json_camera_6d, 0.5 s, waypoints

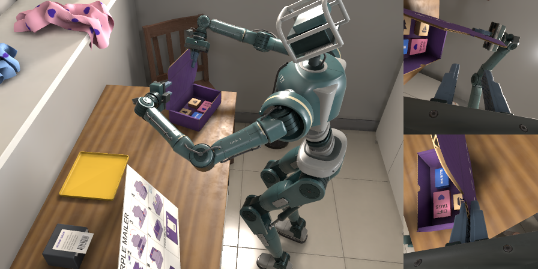R -47 -335 1846, -27 96 6, -90 -27 33, 2. L -138 -192 1601, 37 -43 82, 1 -88 -47, 34. Base. Camera 2009, -2 -73 -68
{"right": {"position": [-0.047, -0.335, 1.846], "rotation": [-0.331, -0.033, -0.943, -0.904, -0.273, 0.327], "gripper": 0.002}, "left": {"position": [-0.138, -0.192, 1.601], "rotation": [-0.929, -0.182, 0.323, 0.011, -0.884, -0.467], "gripper": 0.034}, "base": [0.000, 0.000, 0.000]}

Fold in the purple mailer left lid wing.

{"right": {"position": [-0.047, -0.335, 1.846], "rotation": [-0.329, -0.033, -0.944, -0.905, -0.273, 0.326], "gripper": 0.000}, "left": {"position": [-0.161, -0.178, 1.607], "rotation": [-0.340, -0.935, 0.103, 0.817, -0.348, -0.460], "gripper": 0.037}, "base": [0.000, 0.000, 0.001]}
